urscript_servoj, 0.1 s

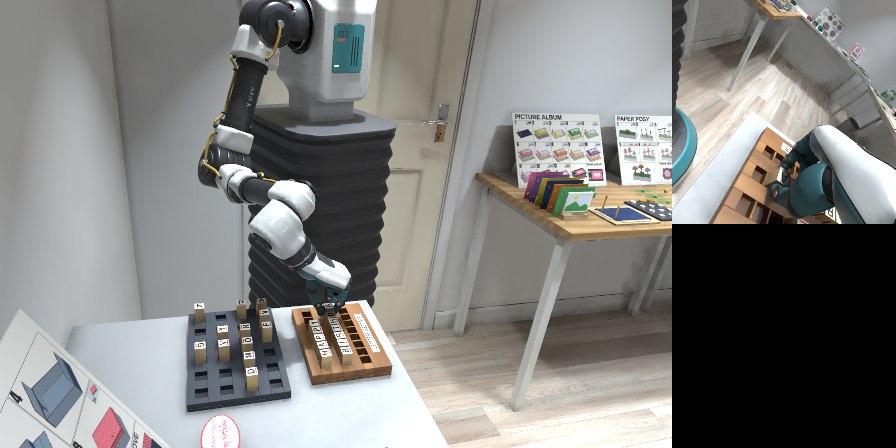R joints 2 22 100 58 -84 -65, 386 -238 31, 2 4 -100, 34 94 4, 5, tips 15 33 124, 16 61 125, 7 45 62, -10 43 56, -22 42 51. Torso joints 460. Base. Camera 1031 -716 578, -73 55 -41, 57 82 7
servoj([0.0270, 0.3802, 1.7421, 1.0088, -1.4602, -1.1325])
rq_move(242)
set_thumb([0.015, 0.033, 0.124])
set_index([0.016, 0.061, 0.125])
set_middle([0.007, 0.045, 0.062])
set_ring([-0.010, 0.043, 0.056])
set_little([-0.022, 0.042, 0.051])
set_torso([0.460])
set_base([0.000, 0.000, 0.0000])

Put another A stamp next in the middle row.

servoj([0.0257, 0.3772, 1.7317, 1.0073, -1.4538, -1.1425])
rq_move(255)
set_thumb([0.016, 0.039, 0.122])
set_index([0.017, 0.055, 0.123])
set_ring([-0.010, 0.044, 0.056])
set_little([-0.021, 0.042, 0.051])
set_base([0.000, 0.000, 0.0005])
